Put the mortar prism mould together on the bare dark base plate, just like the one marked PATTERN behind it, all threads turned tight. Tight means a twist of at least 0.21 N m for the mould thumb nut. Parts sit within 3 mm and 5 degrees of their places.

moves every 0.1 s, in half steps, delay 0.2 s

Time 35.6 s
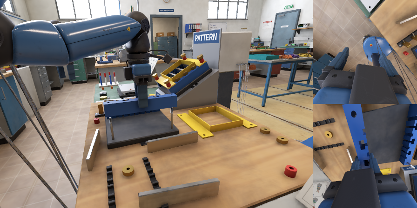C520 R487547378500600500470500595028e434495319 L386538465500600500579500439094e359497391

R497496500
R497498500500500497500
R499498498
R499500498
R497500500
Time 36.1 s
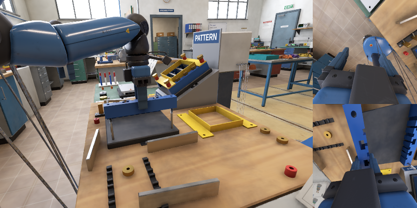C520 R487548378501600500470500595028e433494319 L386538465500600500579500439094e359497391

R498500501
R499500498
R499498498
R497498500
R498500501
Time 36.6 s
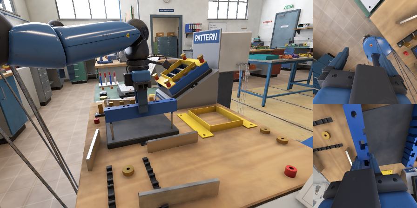C520 R487552378501600500470500595028e433494318 L386538465500600500579500439094e359497391

R498500501
R499498498
R499500498
R497500500
R497500500
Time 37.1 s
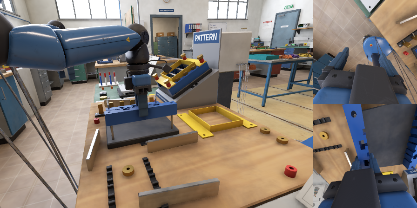C520 R487555378501600500470500595028e433494318 L386538465500600500579500439094e359497391

R500498500
R500498500
R498500501
R497500500
R497498500
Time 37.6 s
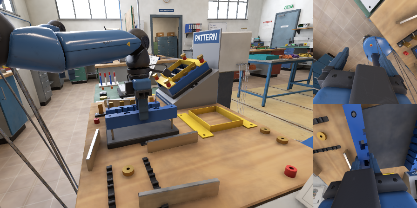C520 R487558378501600500470500595028e433494318 L386538465500600500579500439094e359497391

R499500498
R499500498
R497500500
R498498501
R500500500
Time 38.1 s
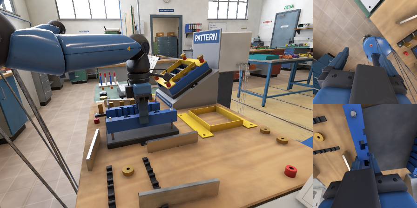C520 R487561378501600500470500595028e433494319 L386538465500600500579500439094e359497391

R499500498
R497500500
R497498500
R499498498
R499500498
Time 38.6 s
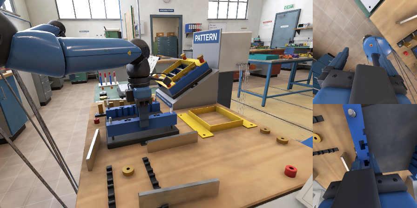C520 R487564378501600500470500595028e434494319 L386538465500600500579500439094e359497391

R498500501
R498498501
R499498498
R499500498
R497500500
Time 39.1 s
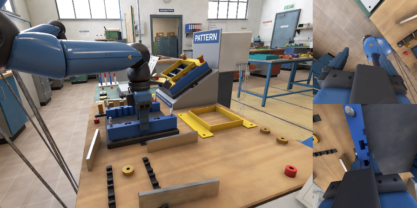C520 R487567378501600500470500595028e434495319 L386538465500600500579500439094e359497391

R497496500
hold
R500492500
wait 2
R499488498
hold
R498490501
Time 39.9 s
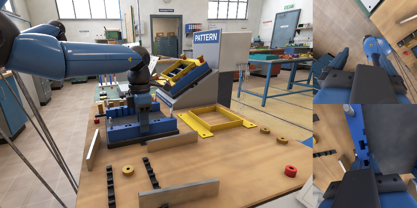C520 R487569378501600500470500595028e434495319 L386538465500600500579500439094e359497391

hold
R498500501500500500512
hold
R499502498
hold
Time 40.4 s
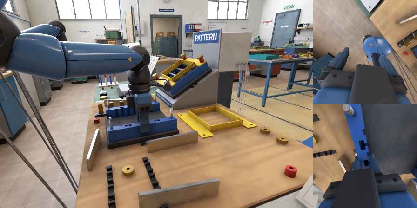C520 R487569378501600500470500595028e434495320 L386537465500600500579500439094e359497391

hold
hold
hold
hold
hold
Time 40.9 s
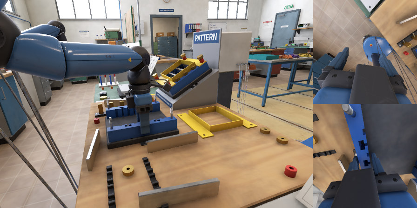C520 R487569378501600500470500595040e434495320 L386538465500600500579500439094e359497391

hold
R500494500
R500482500
R498464501500504500500
R494440499500512500500
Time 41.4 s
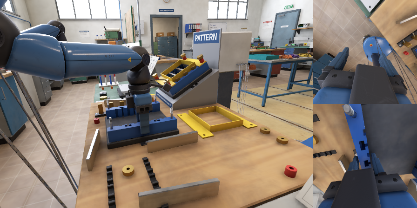C520 R487569378501600500470500595040e434495319 L385538465500600500579500439094e359497391

R484422492500530500500
R461416481500556500500
R439426471501578502500
R425452466501586502500
R420476462500588503500
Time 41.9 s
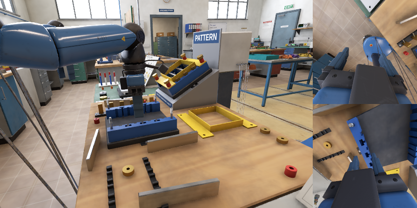C520 R485554377501600500487500599040e431493314 L386538465500600500579500439094e359497391

R424494464500582503500
R428506466498578501500
R433520470500574500500
R441534474501570502500
R447546475501566502500
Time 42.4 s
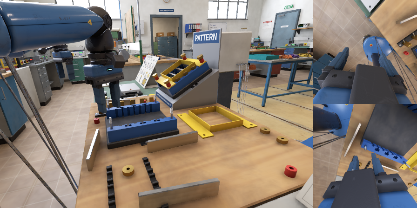C520 R462545366501600499567500574040e430485293 L385538465500600500579500439094e359497391

R457558479501558502500
R473566487501550502500
R485556493500534503500
R494538499500516503500
R498518501500506500500
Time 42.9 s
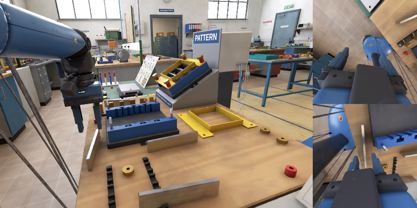C520 R450559360501600500597499524040e446480283 L386537465500600500579500439094e359497391

hold
R499500498
hold
R500500500500498500486
R504506505
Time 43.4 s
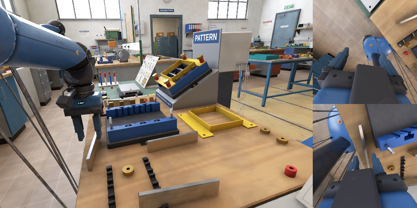C520 R449564360500600500599500516040e447481284 L385538465500600500579500439094e359497391

R506514508
R505526506
R501536502
R501532502
R500522500
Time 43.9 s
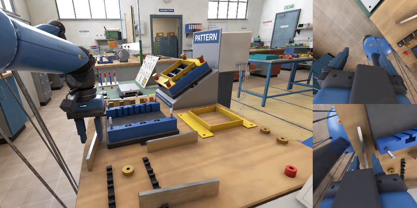C520 R450568361500600499599500517030e445483286 L385538465500600500579500439094e359497391

R500512500
hold
hold
hold
hold
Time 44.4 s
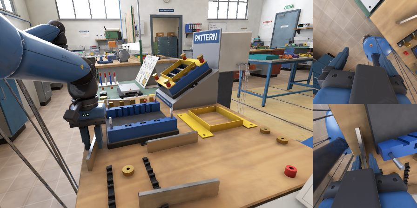C520 R450573361500600500599500517026e445484288 L385538465500600500579500439094e359497391

hold
R502500499
hold
hold
R500500500500500500474
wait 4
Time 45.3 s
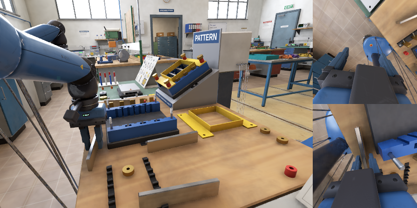C520 R450573361500600500599500517025e445484288 L385538465500600500579500439094e359497391

hold
hold
R500492500
R500480500
R500458500
R500434500
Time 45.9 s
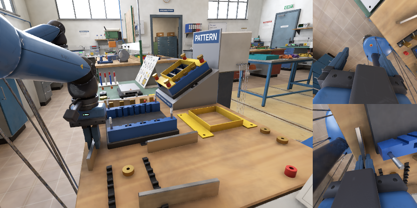C520 R450573361500600500599500517010e445484288 L385538465500600500579500439094e359497391

R502412509500496500500
R506396518500494500500
R513394535500494500500
R520402555500494500500
R528432579500492500500
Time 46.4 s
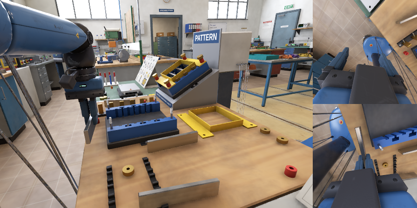C520 R451551363500600500598500520010e444482284 L385537465500600500579500439094e359497391

R536466600500492500500
R540506605500492500500
R537538597502492499500
R525560568
R513568535502496499500
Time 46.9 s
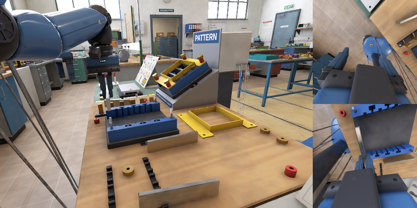C520 R460542387500600499596500527010e442493308 L385538465500600500579500439094e359497391

R504554512
R500534500
R499516498
hold
hold
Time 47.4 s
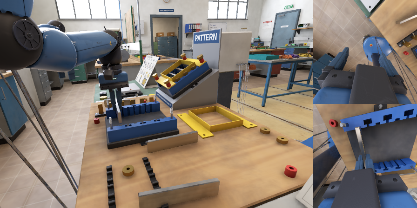C520 R463556395500600500595500530010e444495317 L386537465500600500579500439094e359497391

hold
R499498498498500501500
R499502498
R499504498
R500506500
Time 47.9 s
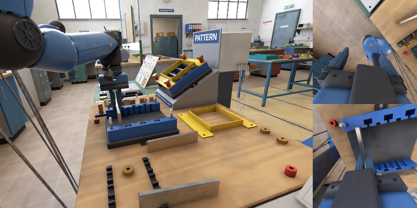C520 R463557395500600499595500530010e444495317 L386538465500600500579500439094e359497391

R500506500
R500506500
R500508500
R500508500
R500506500
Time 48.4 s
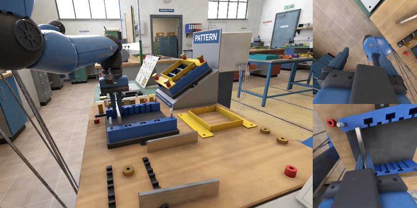C520 R463560395500600499595500530010e444495318 L385538465500600500579500439094e359497391

R500506500
R500508500
R500508500
R500506500
R500506500
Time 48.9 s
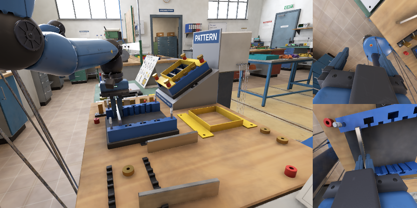C520 R463563395500600499595500530010e444495318 L385538465500600500579500439094e359497391

R500508500
R500508500
R500506500
R500506500
R500508500
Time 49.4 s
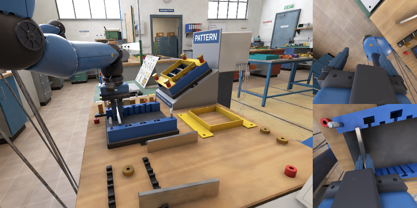C520 R463566395500600499596500530010e444496318 L385538465500600500579500439094e359497391

R500508500
hold
hold
R499502498500500500516
hold
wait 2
